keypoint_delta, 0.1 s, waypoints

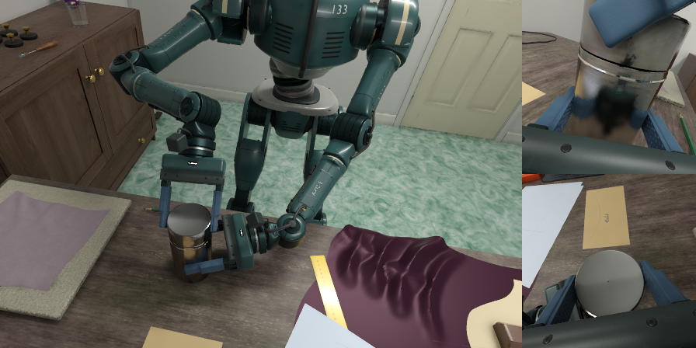R -89 463 378, -2 69 -72, -100 0 3, 79. L -93 550 380, -97 10 -22, -22 -1 98, 77. Camera 613, 6 66 75, 100 -9 0

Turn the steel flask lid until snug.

R500499500484502502518502500 L500500500503500493498500508
